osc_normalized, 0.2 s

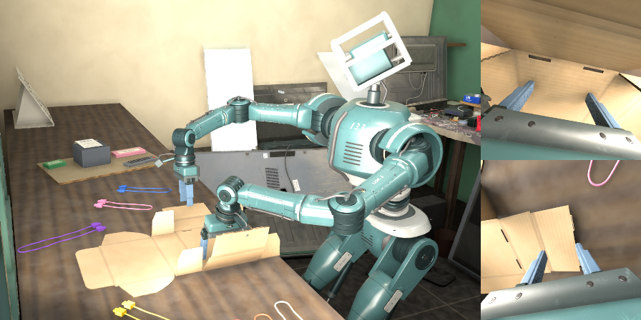R 538 -256 846, 0 13 -99, 2 -99 -13, 55. L 535 59 817, 0 -24 -97, 100 0 0, 100. Base. Camera 1026 1260 1516, -39 -87 -31, -92 40 3

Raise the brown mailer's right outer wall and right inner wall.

[-0.003, 0.017, -0.119, 0.038, 0.002, -0.001, -0.01, 0.000, -0.003, -0.006, 0.000, 0.000, 0.000, -0.81, 0.000, 0.000, 0.000]
